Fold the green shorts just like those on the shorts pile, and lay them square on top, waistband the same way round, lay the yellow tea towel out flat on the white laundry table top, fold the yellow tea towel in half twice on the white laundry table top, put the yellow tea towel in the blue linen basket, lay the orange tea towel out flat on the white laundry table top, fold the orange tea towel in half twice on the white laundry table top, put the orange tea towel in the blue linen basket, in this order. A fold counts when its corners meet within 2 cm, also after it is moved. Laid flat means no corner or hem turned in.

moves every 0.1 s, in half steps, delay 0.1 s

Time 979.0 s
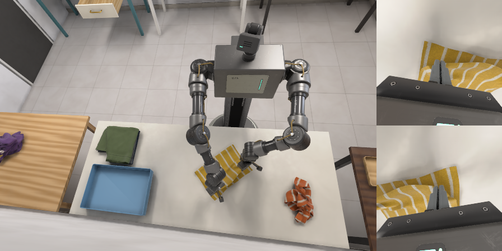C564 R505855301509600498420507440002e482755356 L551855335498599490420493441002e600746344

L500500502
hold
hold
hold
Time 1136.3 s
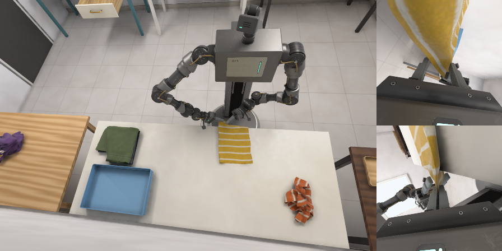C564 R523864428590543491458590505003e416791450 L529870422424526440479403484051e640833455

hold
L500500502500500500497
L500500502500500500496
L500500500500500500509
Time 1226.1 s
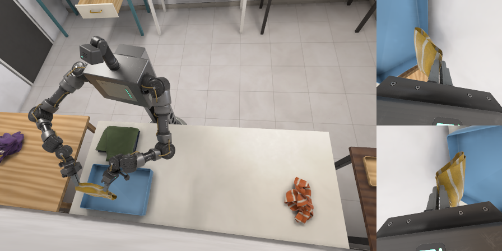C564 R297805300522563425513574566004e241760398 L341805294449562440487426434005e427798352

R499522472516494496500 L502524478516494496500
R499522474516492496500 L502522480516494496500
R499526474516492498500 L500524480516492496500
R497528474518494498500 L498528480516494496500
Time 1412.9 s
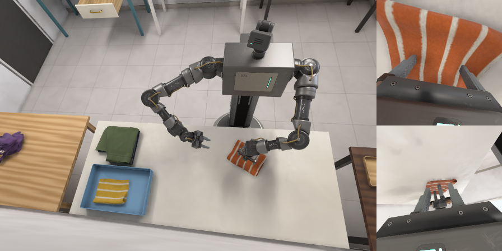C564 R495844376570571493516494599043e414757420 L558867355500600500577500436108e612772351

L501502508500532500500
L499502508500532500500
L499502508500532500500
L501502510500532500500
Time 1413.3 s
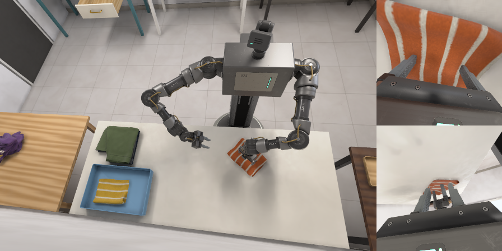C564 R495844376570571493516494599043e414757420 L558867357500600500561500421108e611771350

L501502510500534500500
L501502510500534500500
L501502510500532500500
L501502510500532500500
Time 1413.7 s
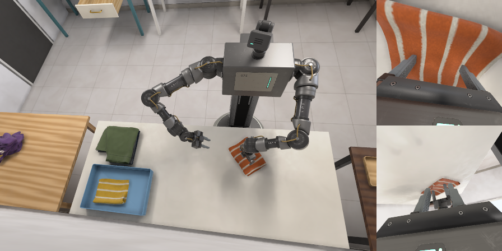C564 R495844376570571493516494599043e414757420 L558867358500600500541500409108e611770350

L499502510500532500500
L499502510500532500500
L501504510500532500500
L501502510500532500500
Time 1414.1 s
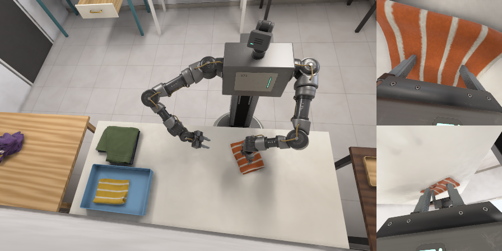C564 R495844376570571493516494599043e414757420 L558867360500600500520500402108e610769350

L501502510500532500500
L501502510500532500500
L501502512500532500500
L501502512500532500500
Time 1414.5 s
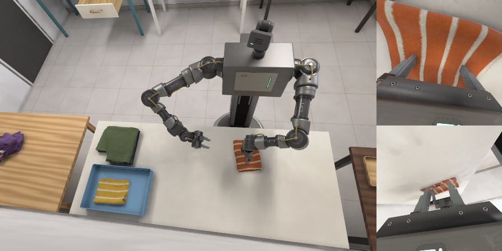C564 R495844376570571493516494599043e414757420 L558867362500600500498500400108e609768350

L501502512500532500500
L501504512500532500500
L501502512500532500500
L501502512500532500500
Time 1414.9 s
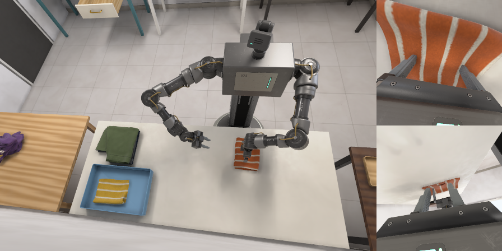C564 R495844376570571493516494599043e414757420 L558867365500600500476500403108e608767350

L501504514500534500500
L501502514500532500500
L501502512500532500500
L501502512500532500500
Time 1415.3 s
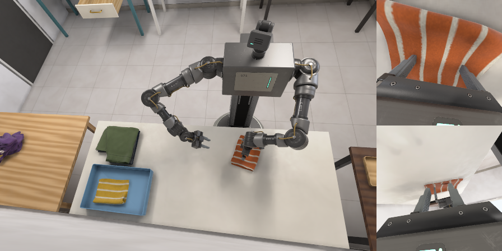C564 R495844376570571493516494599043e414757420 L558867367500600500454500411108e607766350

L501502512500532500500
L501502512500532500500
L501502514500532500500
L501502514500532500500
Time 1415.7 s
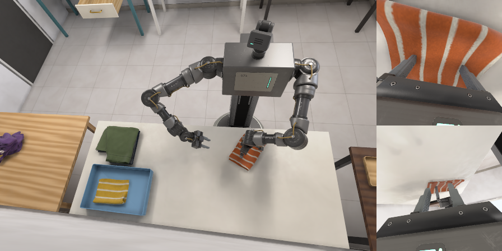C564 R495844376570571493516494599043e414757420 L558867369500600500436500423108e606765350

L501502514500532500500
L501502514500532500500
L502502516500532500500
L504502516500532500500
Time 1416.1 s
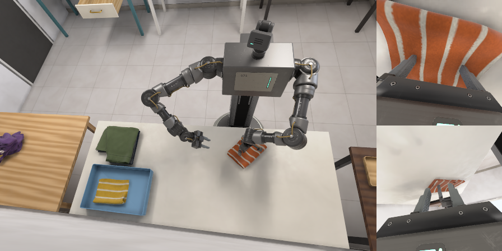C564 R495844376570571493516494599043e414757420 L558867372500600500420500440108e604764350

L504502516500532500500
L502502516502532500500
L502502518500532500500
L502502518500532500500
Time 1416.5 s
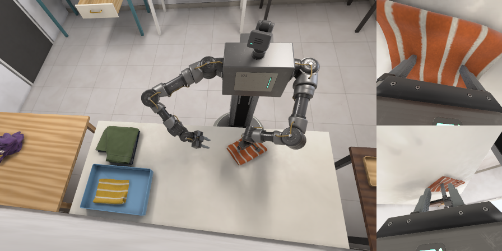C564 R495844376570571493516494599043e414757420 L559867375500600500409500459108e603764350

L502502520500532500500
L502502520500532500500
L504502520500532500500
L504502522500532500500
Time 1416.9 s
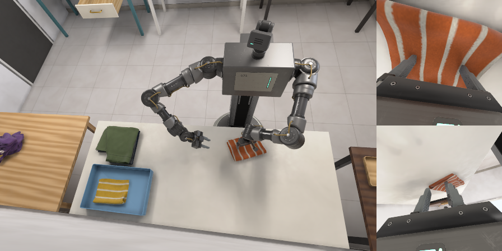C564 R495844376570571493516494599043e414757420 L559867379500600500402500481108e601763351

L502502524500532500500
L503502528502528500500
L503502530502524500500
L503502530500518500500
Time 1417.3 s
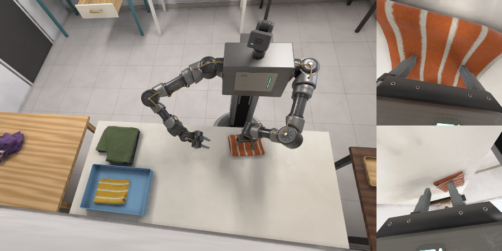C564 R495844376570571493516494599043e414757420 L560867384500600500400500501108e598763352

L503502530500514500500
L505502530500508500500
L505502530500504500500
L503502526
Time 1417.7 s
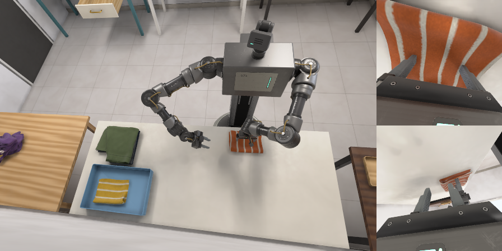C564 R495844376570571493516494599043e414757420 L560867390500600500400500510108e596764353

L502502520
L501502514
hold
hold
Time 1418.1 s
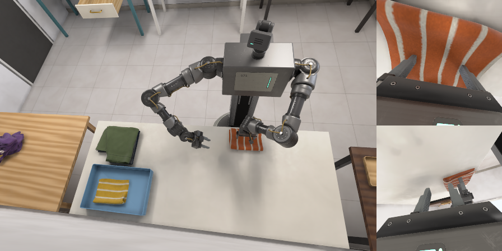C564 R495844376570571493516494599043e414757420 L561867393500600500401500510108e594765354

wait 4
L501502506
L501502512
L502502516
L502502520
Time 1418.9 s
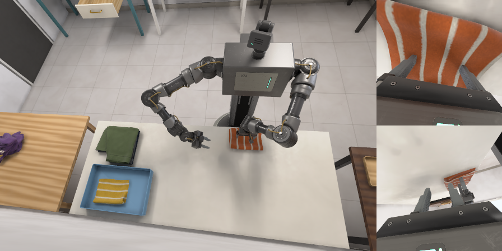C564 R495844375570571493516494599043e414757420 L561867395500600500401500510108e594766354

L504502522
L504502520
L502502520
L502502520
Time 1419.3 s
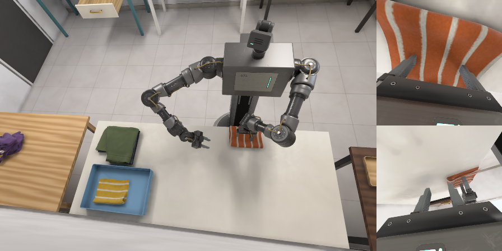C564 R495844376570571493516494599043e414757420 L561867398500600500401500510108e592767355

L502502522
L502502520
L502502516
L501502512
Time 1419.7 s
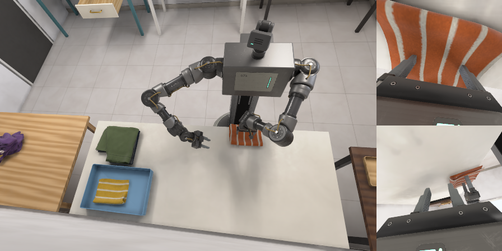C564 R495844376570571493516494599043e414757420 L562867402500600500401500510108e590768357

hold
hold
hold
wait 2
R505500508494494501500 L502490502e508504497
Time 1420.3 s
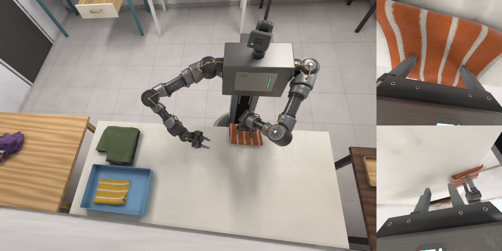C564 R495844375570571493516494599043e414757420 L562867403500600500401500510108e589768357

R510500517488488501500 L502476502500500500497e514504495
R517502526482482502500 L502464500500500502500e511490491
R521504532478478502500 L504458500500500504492e509478489
R524504536476476502500 L508460499501500510500
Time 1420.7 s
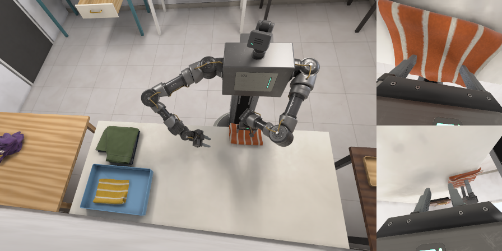C564 R498844379570571493506504600043e413757421 L562861403499600500401499510100e592767355

R522504536474474503500 L514468503502500516492
R522504536474474503500 L522474504502500520500
R521504534474474503500 L531478505502500520493
R521506534474474503500 L535480507504500520500
